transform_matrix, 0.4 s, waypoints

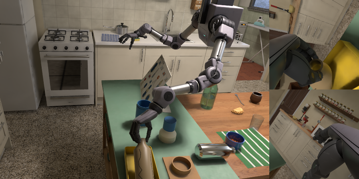R 619 -281 1080, 41 40 -82, 58 58 57, 96, tips 15 -13 123, 26 104 125, 5 106 125, -16 107 122, -40 103 103. L 481 769 961, -8 51 -85, -99 -16 0, 28, tips 16 -25 124, 22 -68 125, 5 -67 124, -12 -61 121, -31 -62 109. Base. Camera 543 1487 1582, -2 -89 -46, -100 -2 8
right matrix: -0.705 0.580 0.408 0.619 0.709 0.579 0.403 -0.281 -0.002 0.574 -0.819 1.080; gripper: 0.096; thumb: 0.015 -0.013 0.123; index: 0.026 0.104 0.125; middle: 0.005 0.106 0.125; ring: -0.016 0.107 0.122; little: -0.040 0.103 0.103
left matrix: 0.132 -0.988 -0.082 0.481 -0.843 -0.156 0.514 0.769 -0.521 0.001 -0.854 0.961; gripper: 0.028; thumb: 0.016 -0.025 0.124; index: 0.022 -0.068 0.125; middle: 0.005 -0.067 0.124; ring: -0.012 -0.061 0.121; little: -0.031 -0.062 0.109
base: 0.000 0.000 0.000

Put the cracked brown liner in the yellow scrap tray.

right matrix: -0.704 0.580 0.410 0.619 0.710 0.579 0.401 -0.281 -0.005 0.573 -0.819 1.080; index: 0.026 0.106 0.125; ring: -0.016 0.106 0.121; little: -0.039 0.102 0.103
left matrix: 0.129 -0.988 -0.089 0.482 -0.827 -0.157 0.539 0.749 -0.547 0.004 -0.837 0.916; gripper: 0.012; thumb: 0.018 -0.045 0.118; index: 0.021 -0.054 0.122; middle: 0.005 -0.060 0.122
